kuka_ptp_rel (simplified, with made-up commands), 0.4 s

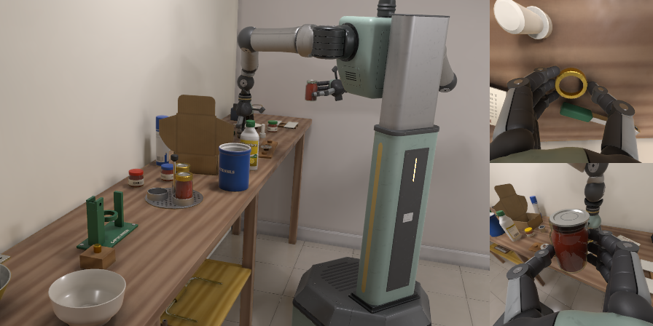R joints 27 58 -52 127 -19 4 143, 453 -5 224, 30 93 -20, 95 -31 0, 47, tips 0 -33 145, 23 31 147, 0 31 147, -23 31 146. L joints 90 24 -121 65 -62 12 81, 631 236 19, 0 0 -100, -60 80 1, 49, tips 0 34 146, 23 -26 147, 0 -33 148, -23 -27 147. Torso joints 691. Base. Camera -1391 1380 590, 83 -48 -29, -49 -87 4

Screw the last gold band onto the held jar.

R: GRIP(32.1)
L: GRIP(31.5)
L: SET_thumb({thumb_x 0.0, thumb_y -31.7, thumb_z -11.8})
L: SET_index({index_x 0.0, index_y 17.1, index_z -5.2})
L: SET_middle({middle_x 0.0, middle_y 19.8, middle_z -5.7})
L: SET_ring({ring_x 0.0, ring_y 17.7, ring_z -3.6})
